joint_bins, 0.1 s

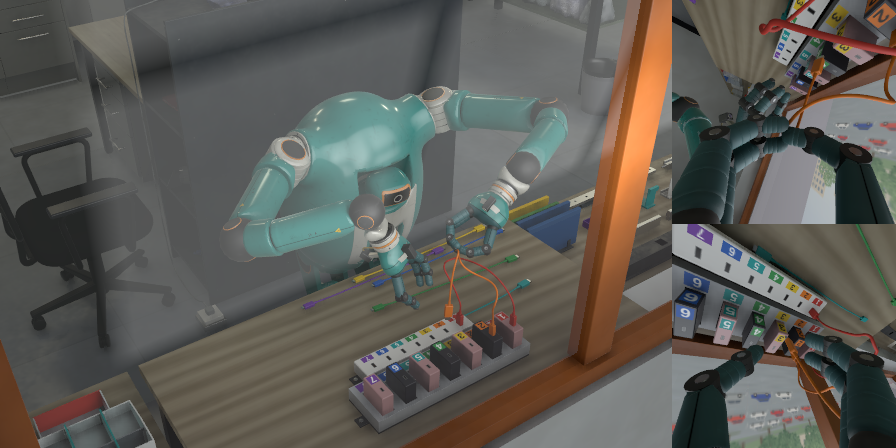R joints 76 67 -38 99 96 -85 -73, 524 -193 192, 22 40 -89, -56 80 22, 46, tips 0 -32 146, 12 31 146, -12 31 147. L joints 106 48 -76 87 -49 41 74, 527 -99 260, 9 -84 -54, 92 28 -29, 0, tips 0 7 130, 12 -4 131, -12 -3 131. Torso joints 468. Base. Camera 1545 -1000 1233, -71 43 -55, 53 84 -4

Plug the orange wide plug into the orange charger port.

126 122 126 127 122 134 124 93 128 128 128 128 128 128 128 128 128 128 128 128 128 128 128 128 0 128 128 128 128 128 128 128 128 128 128 128 128 128
